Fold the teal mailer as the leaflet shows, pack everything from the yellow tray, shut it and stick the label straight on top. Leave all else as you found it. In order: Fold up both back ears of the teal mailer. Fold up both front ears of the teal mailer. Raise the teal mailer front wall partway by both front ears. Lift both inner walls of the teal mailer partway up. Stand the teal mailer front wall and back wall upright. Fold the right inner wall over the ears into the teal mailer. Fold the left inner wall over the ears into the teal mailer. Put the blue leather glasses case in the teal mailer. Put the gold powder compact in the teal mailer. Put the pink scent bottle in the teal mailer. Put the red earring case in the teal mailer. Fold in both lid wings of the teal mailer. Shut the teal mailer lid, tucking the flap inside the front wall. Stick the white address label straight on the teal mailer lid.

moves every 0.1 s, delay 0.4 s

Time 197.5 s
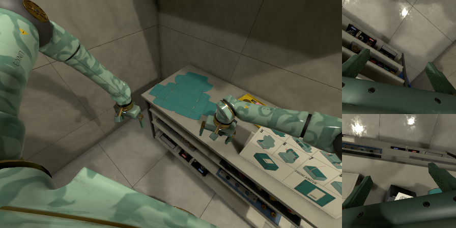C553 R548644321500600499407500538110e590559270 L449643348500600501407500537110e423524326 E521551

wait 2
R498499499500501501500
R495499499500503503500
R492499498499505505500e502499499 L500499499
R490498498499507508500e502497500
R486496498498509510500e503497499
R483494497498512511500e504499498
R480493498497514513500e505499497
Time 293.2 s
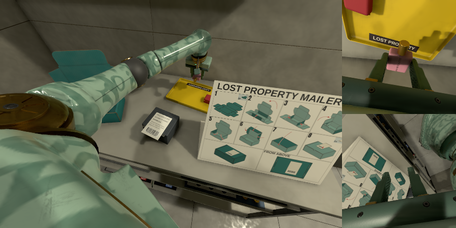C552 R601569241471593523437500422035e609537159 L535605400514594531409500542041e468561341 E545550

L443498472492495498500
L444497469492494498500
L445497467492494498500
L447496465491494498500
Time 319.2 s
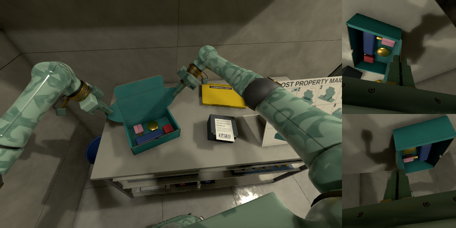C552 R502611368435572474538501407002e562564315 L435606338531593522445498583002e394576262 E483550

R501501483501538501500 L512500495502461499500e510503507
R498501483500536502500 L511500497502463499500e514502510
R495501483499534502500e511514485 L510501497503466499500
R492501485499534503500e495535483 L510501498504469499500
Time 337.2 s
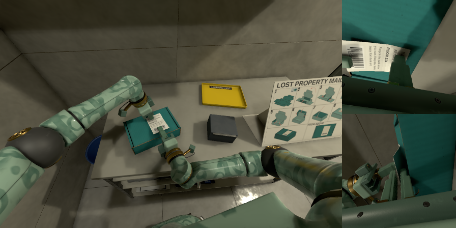C552 R486626330458508590504600493008e578602282 L475628348524597511458500591000e425568280 E483550

R516485503498499499530 L505488490
R524481517499496500500 L510491479
R530479527501494500500e536463519 L511501478
R531479530501493500500e536459518 L506511487
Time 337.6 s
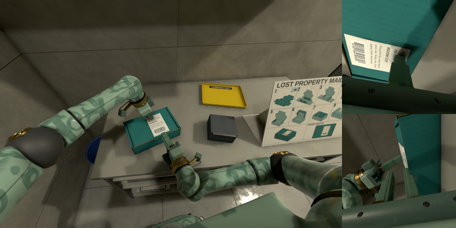C552 R491625319458510590504599491020e583602277 L475628348524597511458500591000e424568280 E483550

R530478530501493501500e535459512 L502513495
R530478529502494501500e532459506 L500509499
R524483522501495500500e523468502 L501499498
R512492511 L501491497
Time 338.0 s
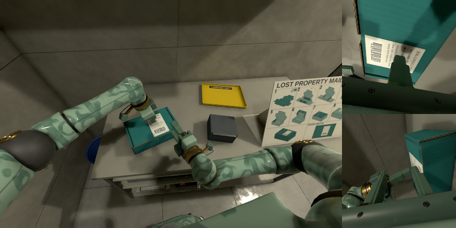C552 R502617327453511587505599490049e595593281 L478626341524597511458500591000e419569279 E483550

L505487490
R500499500 L511490477
L512501475
L507511486
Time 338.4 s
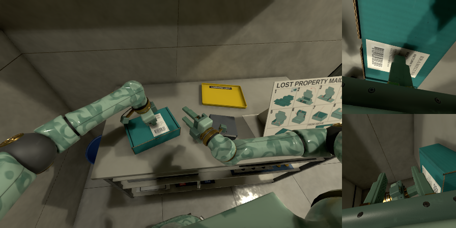C552 R513609338445510583505600492049e608576284 L478628340524597511458500591000e419570278 E483550

L502513496
L500508499
L500499499
L500492499
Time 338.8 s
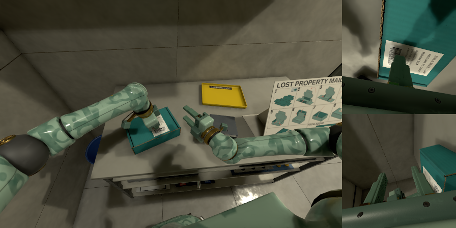C552 R513609338445510583505600492049e609575284 L482626333523597511457500591000e416570277 E483550

L491484497500500500540
L475479491501500499540
L464478487501500498540
L461478486500500498523
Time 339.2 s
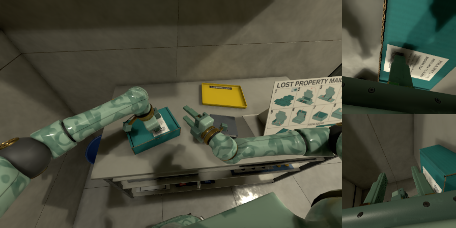C552 R513609338445510583505600492049e609575284 L482629331524597511458500591000e416572276 E483550

L460478486500500499500
L460477486500500499500
L460477486500501499500
L460478486501501498500
